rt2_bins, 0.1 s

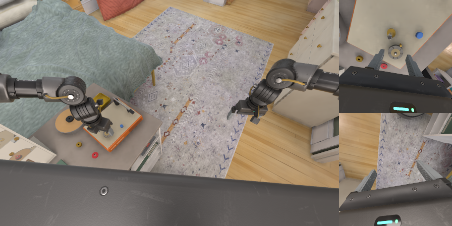R 482 -299 136, 1 -1 -100, 0 100 -1, 110. L 376 360 88, 1 0 -100, -22 -98 0, 59. Base. Camera 117 36 754, 51 2 -86, 8 -100 2

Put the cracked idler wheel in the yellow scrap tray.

0 128 128 128 128 128 128 0 128 128 125 128 128 128 117 128 128 128
